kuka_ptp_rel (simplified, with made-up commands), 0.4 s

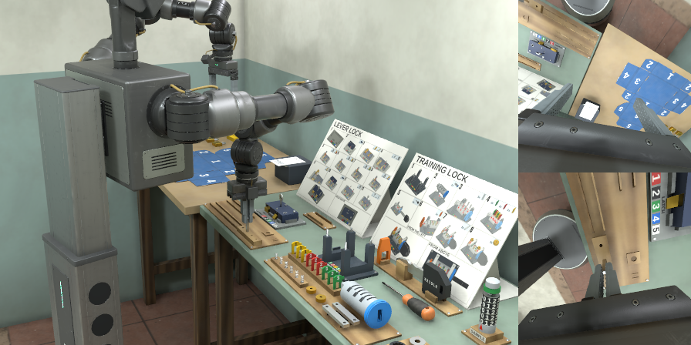R joints 90 6 -116 116 -66 -10 -59, 383 -69 863, 0 0 -100, 97 -23 0, 6. L joints 130 28 -127 90 -75 35 145, 562 293 1158, 0 0 -100, 0 100 0, 110. Torso joints 770. Base. Camera -725 -1514 1609, 59 74 -31, 78 -62 0

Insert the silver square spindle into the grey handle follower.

R: PTP_REL {A1 4.69, A2 1.18, A3 3.06, A4 -0.86, A5 -1.38, A6 6.08, A7 -1.64}
R: GRIP(0.3)
L: PTP_REL {A1 -0.07, A2 -0.07, A3 -0.05, A4 -0.18, A5 0.01, A6 0.05, A7 -0.10}
